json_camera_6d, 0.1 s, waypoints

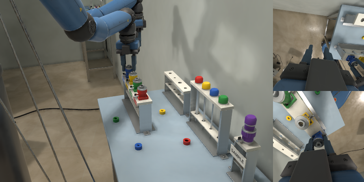R -33 -102 1180, 4 90 43, -98 -4 18, 35. L 4 -247 1360, 4 91 42, 17 41 -90, 40. Base. Camera 584, -4 -90 -43
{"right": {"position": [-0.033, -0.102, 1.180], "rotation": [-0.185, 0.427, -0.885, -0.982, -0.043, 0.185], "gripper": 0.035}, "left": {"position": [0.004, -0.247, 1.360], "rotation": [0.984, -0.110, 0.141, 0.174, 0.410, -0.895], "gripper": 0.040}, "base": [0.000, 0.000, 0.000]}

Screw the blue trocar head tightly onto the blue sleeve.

{"right": {"position": [-0.033, -0.100, 1.180], "rotation": [-0.194, 0.429, -0.882, -0.980, -0.055, 0.189], "gripper": 0.045}, "left": {"position": [0.005, -0.247, 1.361], "rotation": [0.984, -0.110, 0.141, 0.174, 0.409, -0.896], "gripper": 0.040}, "base": [0.000, 0.000, 0.000]}
